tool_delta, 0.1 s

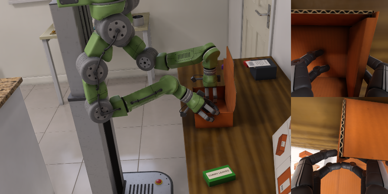R 225 787 1191, 77 64 -6, 0 10 99, 8, tips 18 -11 129, 18 13 128, -18 10 132, -18 -3 129. L 235 836 1402, 0 100 -3, 9 3 100, 70, tips 19 39 139, 18 -48 143, -18 -31 131, -18 39 139. Base. Camera 849, -5 49 87, 99 11 0

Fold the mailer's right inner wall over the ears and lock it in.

R500500501500501499507t500495501i500505500m500503499r500494501 L504501502494500500501t500498500i500498504m500500500r500497500 B500500500
